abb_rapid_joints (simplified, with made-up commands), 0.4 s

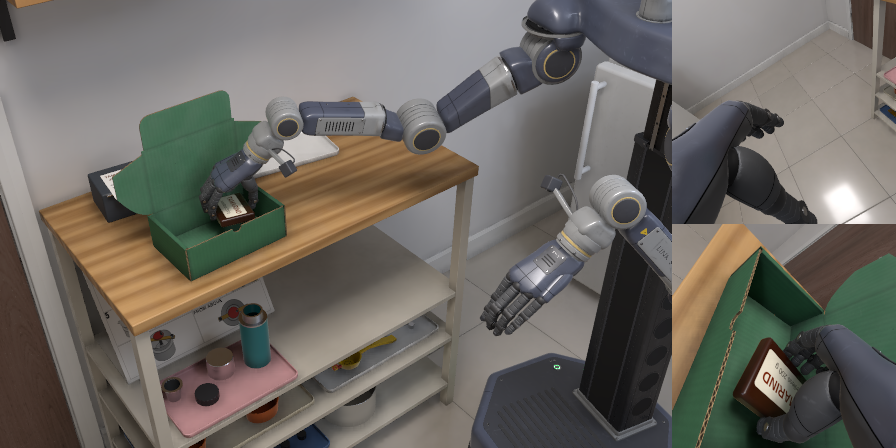R joints 15 65 -13 36 5 -60 -11, 744 -351 69, 2 -24 -97, 100 1 2, 70, tips 16 6 125, 21 91 126, 4 91 125, -12 86 121, -28 89 109. L joints 65 38 -60 128 36 -98 36, 429 221 136, 7 -22 -97, -99 -15 -3, 96, tips 15 12 123, 21 -106 124, 4 -106 125, -13 -107 122, -28 -104 102. Torso joints 577. Base. Camera 1066 1001 994, -31 -75 -58, -92 40 -2
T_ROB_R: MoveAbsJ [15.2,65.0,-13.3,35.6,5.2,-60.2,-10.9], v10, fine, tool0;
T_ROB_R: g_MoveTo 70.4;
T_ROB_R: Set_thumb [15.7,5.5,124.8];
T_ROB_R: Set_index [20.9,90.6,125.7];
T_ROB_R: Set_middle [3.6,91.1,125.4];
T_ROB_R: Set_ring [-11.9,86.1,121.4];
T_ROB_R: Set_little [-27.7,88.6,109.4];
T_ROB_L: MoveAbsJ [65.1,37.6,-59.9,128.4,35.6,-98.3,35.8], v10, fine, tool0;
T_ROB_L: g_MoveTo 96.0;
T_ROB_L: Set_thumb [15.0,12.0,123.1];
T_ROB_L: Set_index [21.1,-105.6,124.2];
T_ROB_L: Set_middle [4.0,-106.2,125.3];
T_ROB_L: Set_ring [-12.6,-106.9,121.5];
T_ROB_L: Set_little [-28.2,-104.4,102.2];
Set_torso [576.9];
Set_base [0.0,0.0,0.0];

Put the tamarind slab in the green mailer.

T_ROB_R: MoveAbsJ [14.8,62.5,-13.4,31.7,4.6,-53.7,-10.5], v150, fine, tool0;
T_ROB_R: g_MoveTo 55.5;
T_ROB_R: Set_thumb [15.7,13.0,124.8];
T_ROB_R: Set_index [20.4,86.1,125.7];
T_ROB_R: Set_middle [3.6,88.7,125.4];
T_ROB_R: Set_ring [-11.6,85.4,121.4];
T_ROB_R: Set_little [-27.7,88.4,109.4];
T_ROB_L: MoveAbsJ [65.2,37.5,-59.9,128.5,35.6,-98.3,35.8], v10, fine, tool0;
Set_base [-0.2,0.0,0.0];
